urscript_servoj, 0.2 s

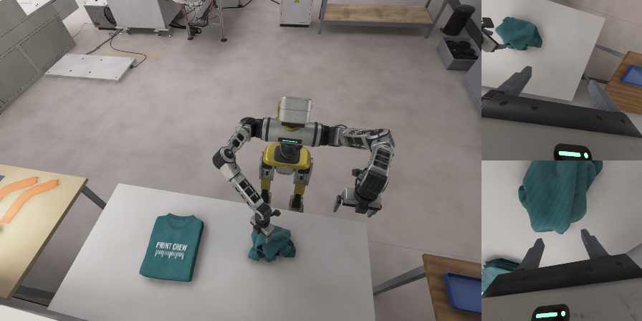R joints 109 14 -127 81 -73 57 -86, 532 -77 192, 17 0 -99, 56 82 10, 72. L joints 139 26 -126 55 -49 107 -159, 496 253 529, 0 0 -100, 0 100 0, 110. Torso joints 484. Base. Camera 940 -22 1391, -57 -17 -81, -20 98 -6
servoj([1.9006, 0.2453, -2.2222, 1.4153, -1.2825, 1.0016, -1.5040]) # right
rq_move(88) # right
servoj([2.4340, 0.4488, -2.2012, 0.9572, -0.8540, 1.8734, -2.7703]) # left
rq_move(0) # left
set_torso([0.484])
set_base([0.000, 0.000, 0.0000])

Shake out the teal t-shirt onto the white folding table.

servoj([1.8847, 0.2394, -2.2262, 1.4041, -1.2904, 0.9913, -1.5050]) # right
servoj([2.4330, 0.4482, -2.2012, 0.9553, -0.8540, 1.8741, -2.7713]) # left
set_base([0.000, 0.000, 0.0003])
